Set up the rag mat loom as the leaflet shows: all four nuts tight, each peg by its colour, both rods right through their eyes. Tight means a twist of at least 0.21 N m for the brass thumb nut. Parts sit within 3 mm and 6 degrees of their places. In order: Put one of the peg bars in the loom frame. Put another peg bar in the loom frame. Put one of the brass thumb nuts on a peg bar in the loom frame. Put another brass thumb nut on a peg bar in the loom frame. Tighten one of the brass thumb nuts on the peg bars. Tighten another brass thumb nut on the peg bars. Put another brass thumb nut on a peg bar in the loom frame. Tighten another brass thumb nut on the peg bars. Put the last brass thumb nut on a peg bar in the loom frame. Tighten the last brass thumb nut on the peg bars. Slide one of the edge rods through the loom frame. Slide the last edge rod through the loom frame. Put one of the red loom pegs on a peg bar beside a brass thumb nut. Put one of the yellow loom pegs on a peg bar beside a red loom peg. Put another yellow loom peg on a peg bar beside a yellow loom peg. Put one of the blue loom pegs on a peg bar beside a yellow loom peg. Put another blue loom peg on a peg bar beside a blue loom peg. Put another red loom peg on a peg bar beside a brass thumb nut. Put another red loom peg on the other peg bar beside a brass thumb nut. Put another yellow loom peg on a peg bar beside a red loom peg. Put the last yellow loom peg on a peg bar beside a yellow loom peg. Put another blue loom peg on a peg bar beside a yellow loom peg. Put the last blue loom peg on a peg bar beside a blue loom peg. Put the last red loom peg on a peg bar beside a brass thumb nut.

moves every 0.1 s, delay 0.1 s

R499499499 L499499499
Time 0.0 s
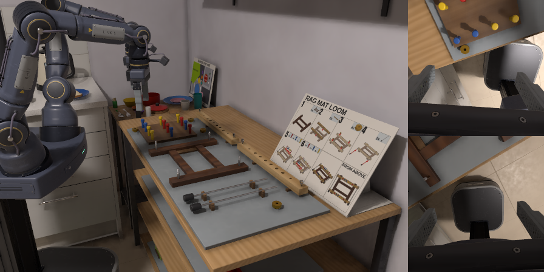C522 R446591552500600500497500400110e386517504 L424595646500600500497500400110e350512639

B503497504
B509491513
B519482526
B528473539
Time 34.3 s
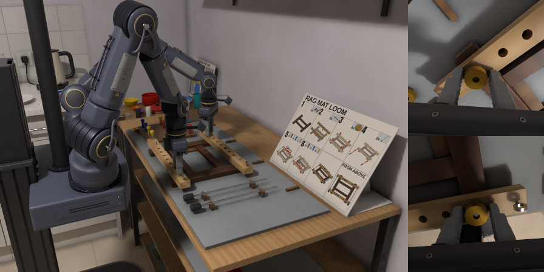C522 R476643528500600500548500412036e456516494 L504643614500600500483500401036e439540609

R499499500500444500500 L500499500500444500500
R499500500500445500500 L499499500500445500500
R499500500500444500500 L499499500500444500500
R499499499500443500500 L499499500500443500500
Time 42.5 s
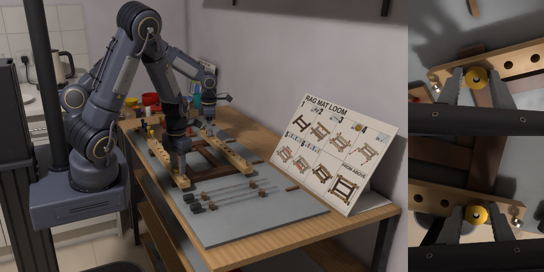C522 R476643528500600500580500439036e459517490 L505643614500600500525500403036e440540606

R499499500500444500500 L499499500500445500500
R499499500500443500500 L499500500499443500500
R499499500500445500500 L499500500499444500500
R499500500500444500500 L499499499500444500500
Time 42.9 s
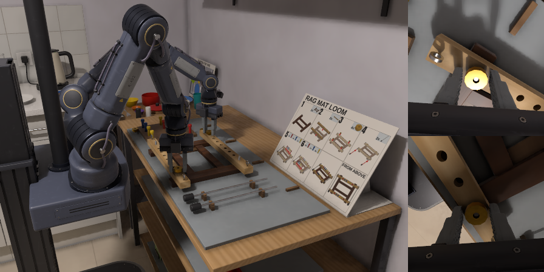C522 R476643528500600500598500518036e464520485 L505643614500600500588500453036e442539599

R500500500500444500500 L499499499500444500500
R499500499500443500500 L499499500500443500500
R499500499500443500500 L499499500500443500500
R499499500500443500500 L499499500500443500500
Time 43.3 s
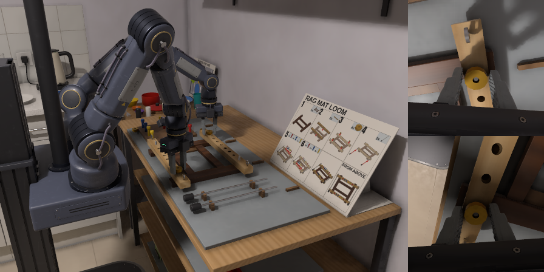C522 R476643528500600500553500585036e468522480 L505643614500600500594500534036e445539591

R499499500500443500500 L499500500500443500500
R499500500500444500500 L499500500500444500500
R499500500500444500500 L499499500500444500500
R499499500501444500500 L499499500500444500500
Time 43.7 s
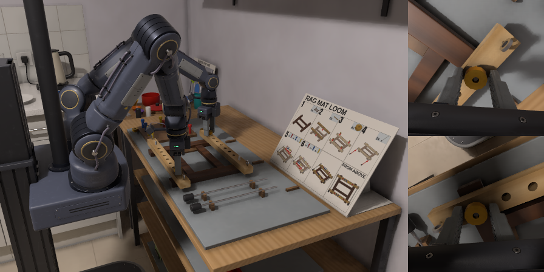C522 R476643528500600500472500596036e472526476 L505643614500600500537500593036e447541583

R499499500501444500500 L499499500500444500500
R499500499500447500482 L499499500500448500482
R499500500500465500500 L499500500500465500500
R499499501500483500500 L499500500500483500500e503505491
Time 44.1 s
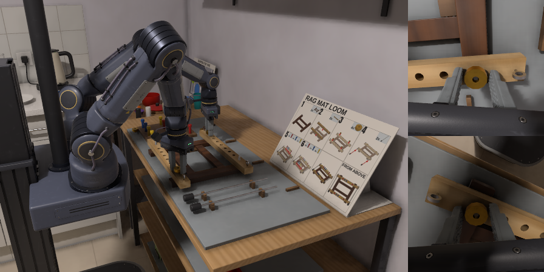C522 R476643528500600500416500554032e475529472 L505643614500600500467500594030e449543576

L499499500500494500500
R499499500
hold
hold
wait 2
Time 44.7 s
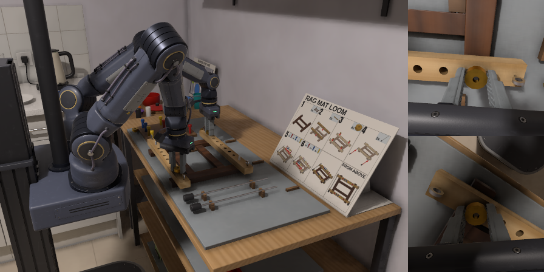C522 R476643528500600500413500549028e475529472 L505643614500600500462500593029e449544575

R499499500500523500500 L499500500500523500500
R499499500500546500500 L499500500501546500500
R499499500500556500500 L499500500500556500500
R499499500500555500500 L499500500500555500500
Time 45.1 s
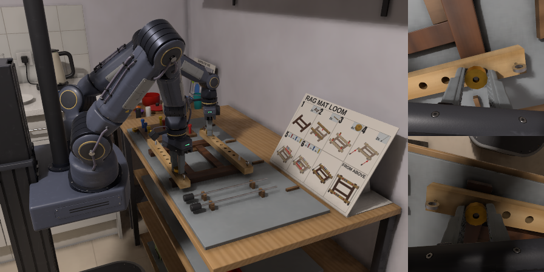C522 R476643528500600500450500587027e473527475 L505643614500600500514500599029e448542580

R499499500500557500500 L499500500500557500500
R499499500500556500500 L499500500500556500500
R499499500500556500500 L499500500500556499500
R499499500500557500500 L499500500500557500500
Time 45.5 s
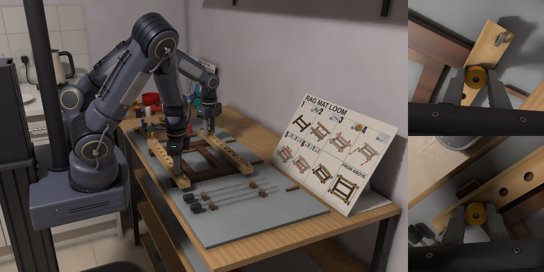C522 R476643528500600500531500595027e469523479 L505643613500600500583500555029e446539588

R499499500500557500500 L499500500500557500500
R499499500500557500500 L499500500500557500500
R499499500500556500500 L499500500500556500500
R499499500500556500500 L499500500500555500500
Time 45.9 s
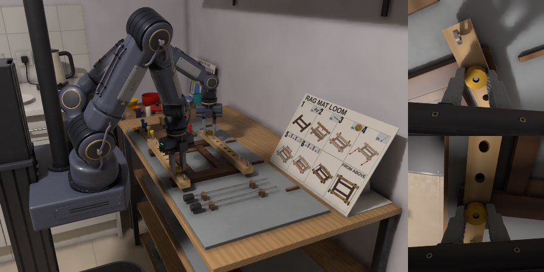C522 R476643528500600500591500541027e465520484 L505643613500600500597500475029e443539595

R499499499500557501500 L499500500500556500500
R499499499500557501500 L499500500500557500500
R499499499500556500500 L499500500500557500500
R499499500500557501500 L499500500500557500500
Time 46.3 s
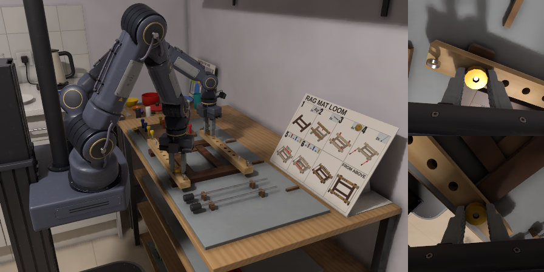C522 R476643528500600500591500459027e461518489 L505643614500600500546500411029e441539603

R499500500500557501500 L499500500500557500500
R499500500500555500500 L499500500500556500500
R499499500500556500500 L499500500500556500500
R498499500500557500500 L499500500500556500500
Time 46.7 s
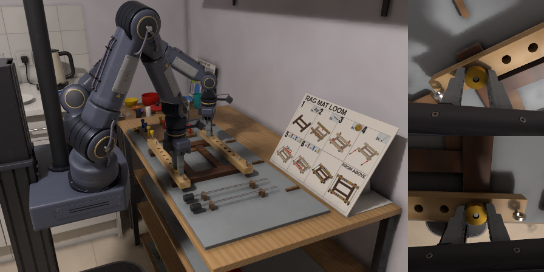C522 R476643528500600500530500405027e456516495 L505643614500600500465500406029e439541610

R498499500500556500500 L499500499500556500500
R498499500500555500500 L499500499500556500500
R499499500500555500500 L499500499500556500500
R499499500500556500500 L499500499500556500500
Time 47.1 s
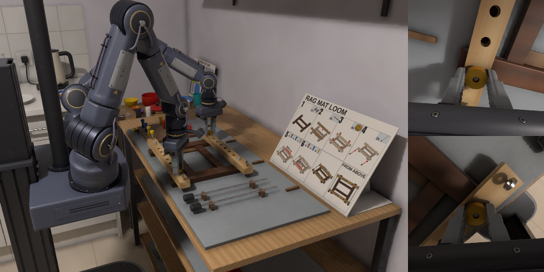C522 R476643528500600500449500414027e451515501 L505643614500600500407500464029e437544617

R499500500500556500500 L499500499500555500500
R499500500500555500500 L499500499500555500500
R499500500500555500500e490501515 L499500499500556500500
R499500500500556500500 L499500499500557500500
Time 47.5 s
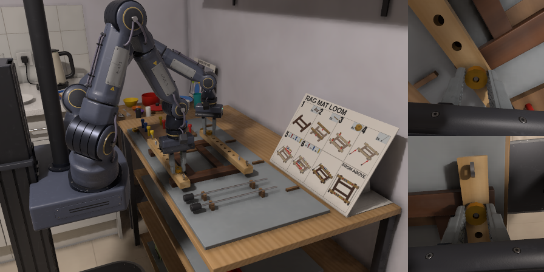C522 R476643528500600500402500479027e445515508 L505643614500600500410500544029e436547622

R499500500500557500500 L499500499500557500500
R499500500500557500500 L498500499500557500500
R499500500500556500500 L498500499500557500500
R499499500500552500500 L498500499500552500500
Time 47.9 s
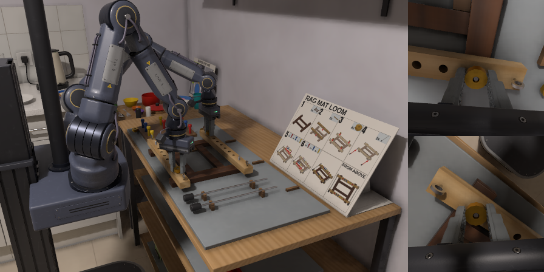C522 R476643528500600500420500560027e439516517 L505643614500600500474500596029e435551627

R499499500500536500500 L498500499500536500500
R500499500500518500515 L498500499500519500514
R500499500500506500509 L499500499500507500507
hold
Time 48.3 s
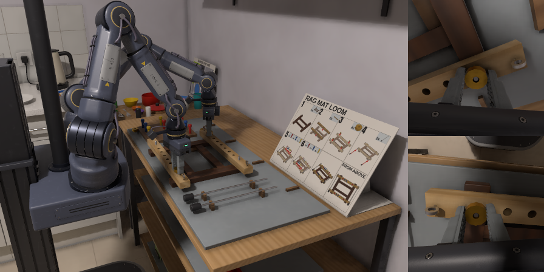C522 R476643528500600500446500584027e436517521 L505643614500600500509500600029e434553629

hold
R499500499
L499499500
R499500499500495500500 L499499500500496500500
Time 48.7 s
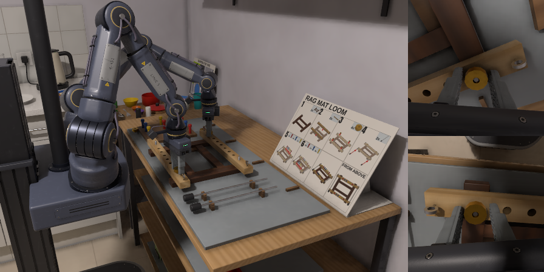C522 R476643528500600500445500584036e436517521 L505643614500600500509500600036e434553629

R499500499500476500500 L499499500500476500500
R499500499500456500500 L500499499500455500500
R499499499500447500500 L500498498500447500500
R499499499500444500500 L499498499500445500500
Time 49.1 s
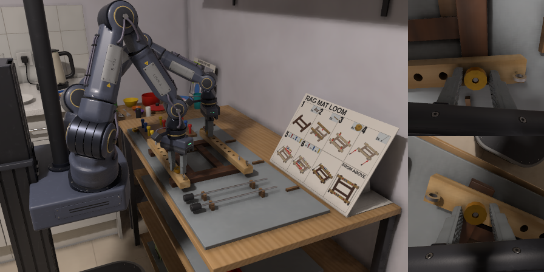C522 R476643528500600500409500542036e440516516 L505643614500600500456500590036e435550626

R499499499500444500500 L499499500500444500500
R499499499501443500500 L499499500500442500500
R500499499501444500500 L500499499500443500500
R500500499500445500500 L499499499500444500500
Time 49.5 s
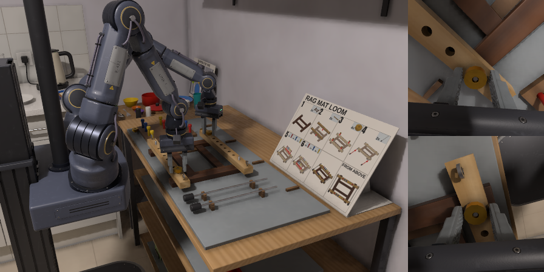C522 R476643528500600500408500461036e446515507 L505643614500600500404500527036e436546621

R499500500500445500500 L499499500500445500500
R499499500500444500500 L499499500500444500500
R499499499500444500500 L500499499500444500500
R500499499500444500500 L500499499500444500500
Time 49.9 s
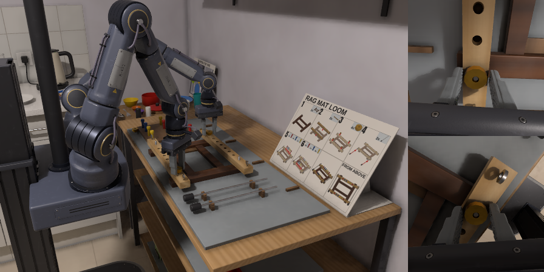C522 R476643528500600500467500406036e452515500 L505643614500600500415500447036e438543615

R500500500500444500500 L499499500500443500500
R499500500500444500500 L499499500500444500500
R499499499500445500500 L499500499500444500500
R499499499500444500500 L499500499500443500500
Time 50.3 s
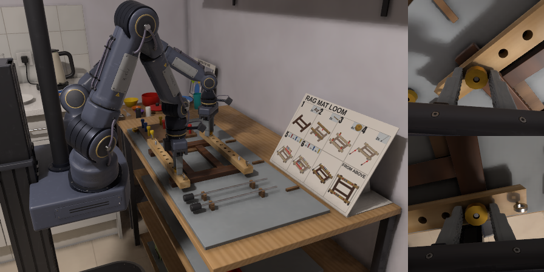C522 R476643528500600500548500412036e457516493 L505643614500600500483500401036e440540608

R499500500500444500500 L499499499500444500500
R499500500500445500500 L499499500499445500500
R499499500500444500500 L499499500499444500500
R499499499500445500500 L499499500500445500500
